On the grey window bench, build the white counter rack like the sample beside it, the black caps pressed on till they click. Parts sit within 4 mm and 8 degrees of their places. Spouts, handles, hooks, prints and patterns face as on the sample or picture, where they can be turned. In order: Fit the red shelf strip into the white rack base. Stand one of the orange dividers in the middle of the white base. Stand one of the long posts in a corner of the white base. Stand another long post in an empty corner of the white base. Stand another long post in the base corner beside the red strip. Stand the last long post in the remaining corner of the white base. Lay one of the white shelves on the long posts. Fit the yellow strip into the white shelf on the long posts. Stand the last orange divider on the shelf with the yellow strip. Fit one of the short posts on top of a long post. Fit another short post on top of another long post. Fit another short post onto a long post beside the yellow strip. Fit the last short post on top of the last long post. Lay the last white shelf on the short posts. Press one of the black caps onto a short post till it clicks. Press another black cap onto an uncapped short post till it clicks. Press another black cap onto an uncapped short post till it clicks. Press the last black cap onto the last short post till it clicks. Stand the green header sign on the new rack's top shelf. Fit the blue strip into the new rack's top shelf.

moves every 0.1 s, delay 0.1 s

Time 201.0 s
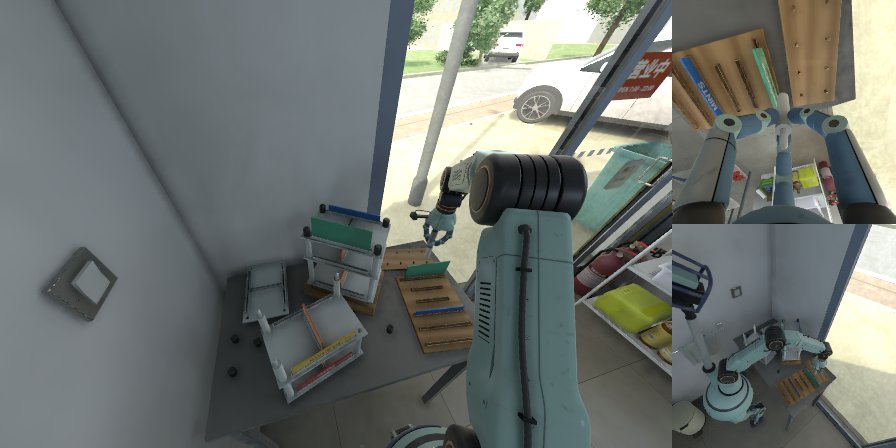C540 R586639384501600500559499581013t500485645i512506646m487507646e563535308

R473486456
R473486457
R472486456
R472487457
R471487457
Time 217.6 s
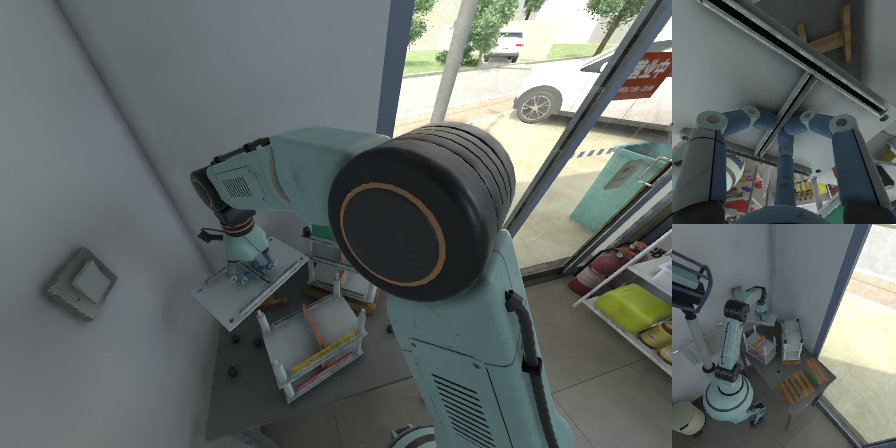C540 R458610330501600502565498576005t500483632i506505632m496505632e521520277

R536495471499520499500
R537497474500518499500
R539500478500514499500
R540503482499510500500
R539507488499505500500
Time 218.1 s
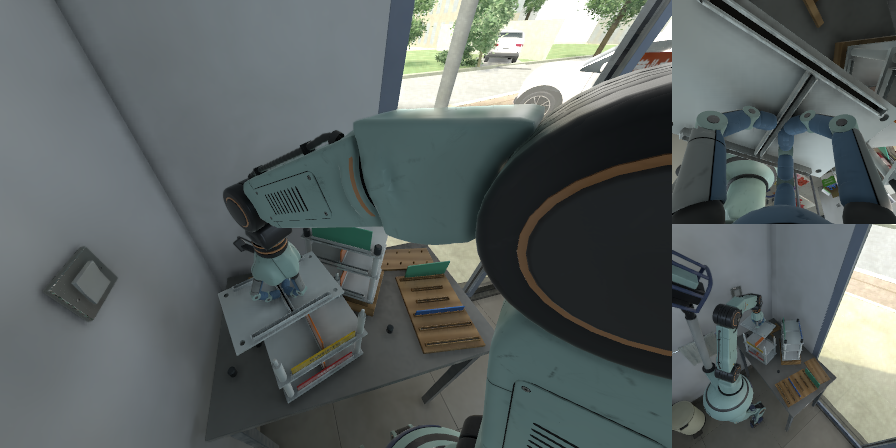C540 R478610316501600501585498553005t500483632i506505632m496505632e537512264

R535510493500502499500
R522512497
R509511500
R503506501
hold
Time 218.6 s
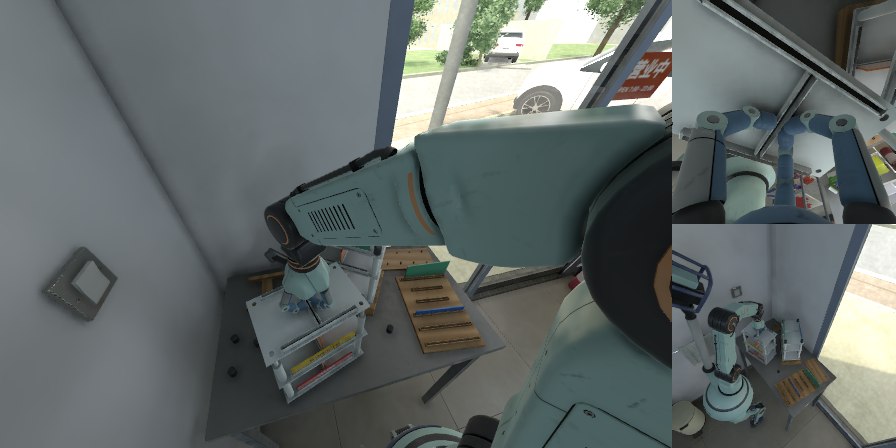C540 R489616314502600501586498551005t500483632i506505632m496505632e542511261

R500499500
hold
hold
R501501499500501500500
R502502497501502499500
R502503497
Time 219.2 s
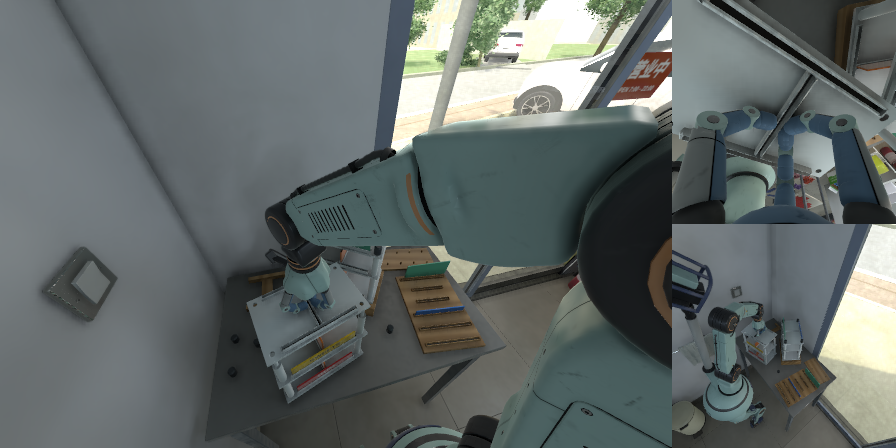C540 R489616314503600501586497550005t500483632i506505632m496505632e542511261

R501504498501501499500
R501505499
R500505499
R500505500
R500505500
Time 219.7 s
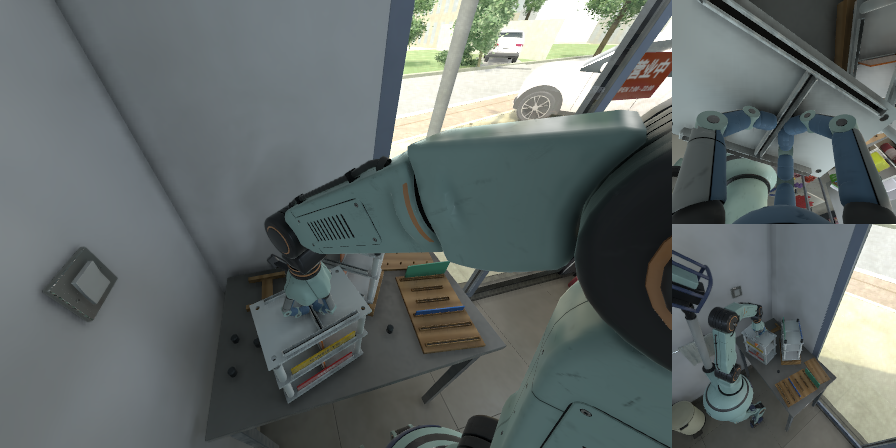C540 R490619313504600503587495549005t500483632i506505632m496505632e541511262

R500505500
R500505500
R500505500
R500505500
R500505499
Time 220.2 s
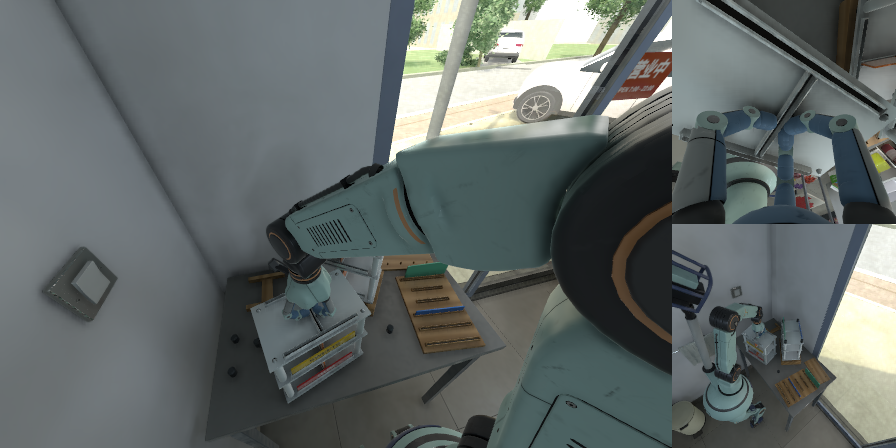C540 R490622314504600503587495549005t500483632i506505632m496505632e540511263

R500505499
R500504500
R500504500
R500503500
hold
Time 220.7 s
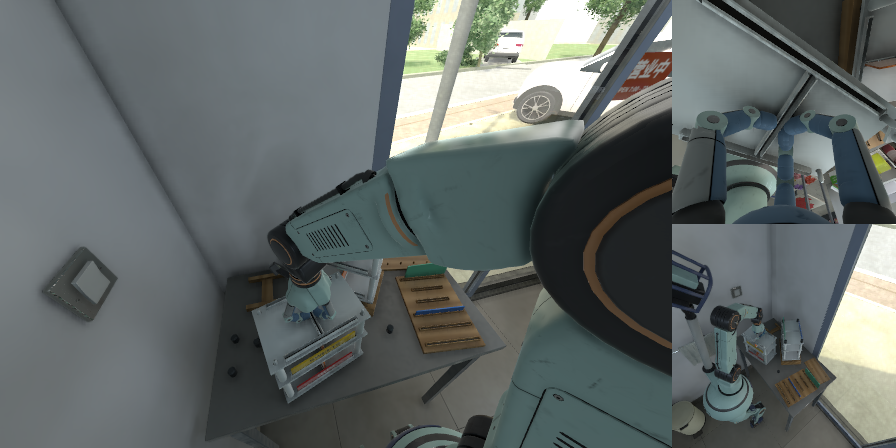C540 R490625313504600503587495549005t500483632i506505632m496505632e539512264

R500499500
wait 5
R500500500t500511493i488492489m512491488
Rt500501499i498499499m502499499
Rt500498500i501501500m499501500
Rt500496500i503502500m497502500
Rt500491500i510506500m488506500
Rt500486500i514507500m485507500
Rt500493500
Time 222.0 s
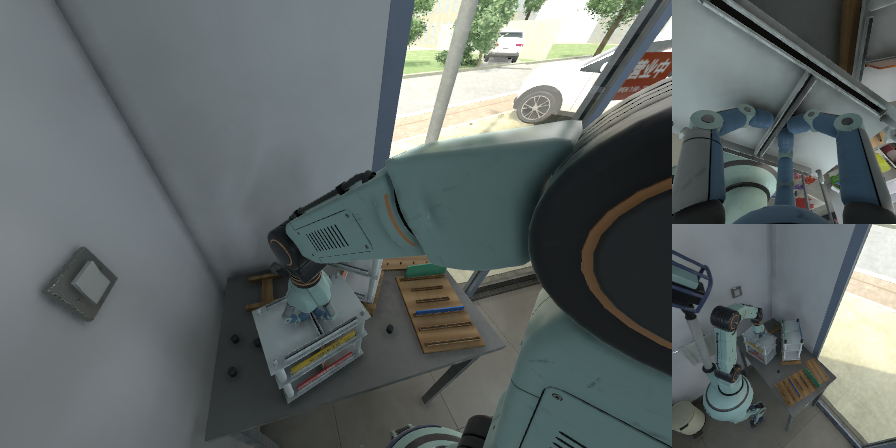C540 R490625313504600503587495549024t500474632i514510632m486510633e539512264

Rm492503500
R500499500
R500496500t500501500
R500490500t500503500i501500500m499500500
R500483500t500503500
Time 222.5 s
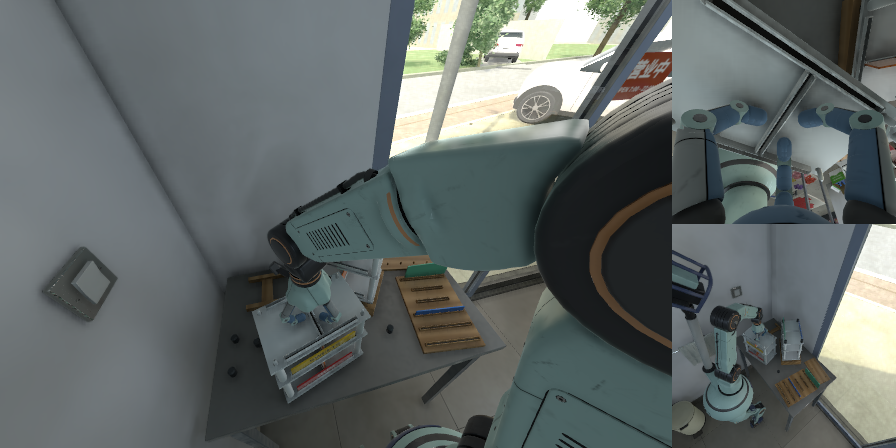C540 R490622313504600503587495549036t500472632i522513632m478513633e540511263

R500479500
R500479500
R500481500
R500487500
R500492500
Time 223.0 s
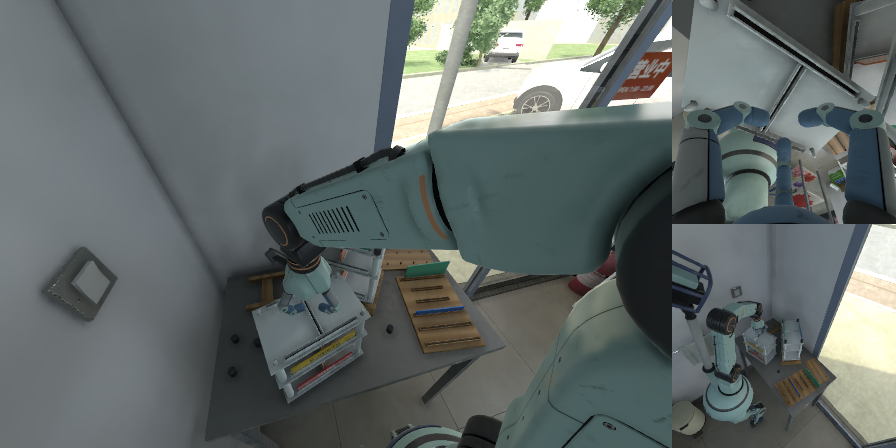C540 R490612313504600503587495549035t500474632i522513632m478513633e543510259

hold
hold
hold
Rt500499502i501500502m498501502
Rt500488509i511506509m489506509
Rt500472515i528516516m472516516
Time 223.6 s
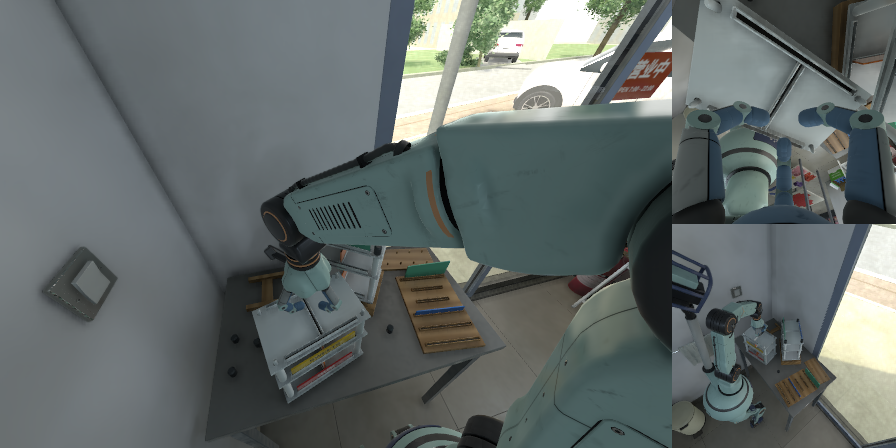C540 R490611313504600503587495549040t500472635i524514635m476514635e544510259

Rt500457513i538522513m462522513
Rt500460506i535520506m465520506
Rt500470500i525514499m475515499
Rt500484497m487508497
Rt500493498
